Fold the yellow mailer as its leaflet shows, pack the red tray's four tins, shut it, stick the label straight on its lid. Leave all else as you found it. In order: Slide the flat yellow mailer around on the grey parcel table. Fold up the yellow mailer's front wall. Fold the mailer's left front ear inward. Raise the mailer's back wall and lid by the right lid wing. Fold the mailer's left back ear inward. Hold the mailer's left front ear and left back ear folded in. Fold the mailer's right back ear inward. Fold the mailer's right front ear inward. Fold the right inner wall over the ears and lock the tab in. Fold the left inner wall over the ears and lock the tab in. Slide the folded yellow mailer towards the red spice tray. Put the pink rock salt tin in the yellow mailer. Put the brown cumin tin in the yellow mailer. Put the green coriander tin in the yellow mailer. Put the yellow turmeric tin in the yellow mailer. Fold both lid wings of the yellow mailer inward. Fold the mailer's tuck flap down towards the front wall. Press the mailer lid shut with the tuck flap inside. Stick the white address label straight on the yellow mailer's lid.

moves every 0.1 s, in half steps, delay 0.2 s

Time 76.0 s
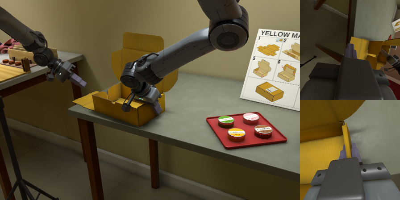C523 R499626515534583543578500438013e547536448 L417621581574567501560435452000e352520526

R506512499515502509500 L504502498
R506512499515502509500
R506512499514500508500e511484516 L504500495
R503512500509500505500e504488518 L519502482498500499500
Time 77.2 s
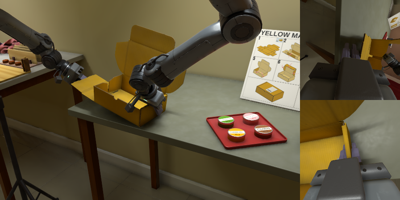C523 R500626514522582552577518438013e554532448 L430620571577564495555430455016e352522524

R500512503493500482500 L519480485487506490515
R500512503493500482500 L525480477485506491500
R500512503493502482500 L534482473487504490500
R502512501497502485500 L544488466492504494500
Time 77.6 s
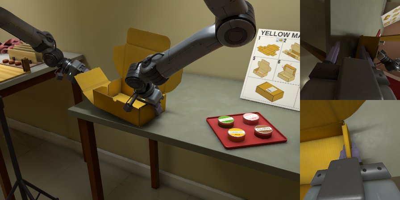C523 R500626514529584547578508438013e550534448 L434616567580558487549423459060e354522526

L546496460495502496500
L549500459498500499500
L546506460502498501500
L544506463505498504500
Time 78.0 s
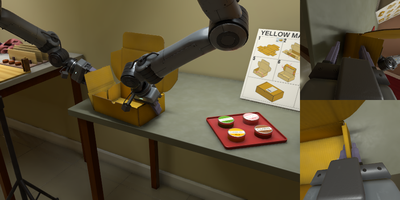C523 R499626515535584542578499438013e547536448 L443613560583553481544418463060e356524524

L540504465506498505500
L538504464513498510500
L538508464519496515500
L523510477527492518497
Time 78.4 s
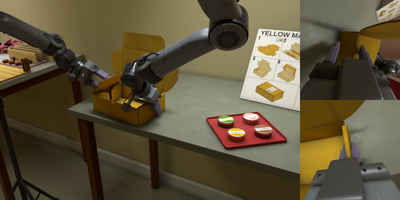C523 R499626515535584543578500437013e547536448 L451614554581556485547421462059e355527520

L506510492531492522500e481496483
L501510496530492523496
L500508497530492523500
L500510497529494525500
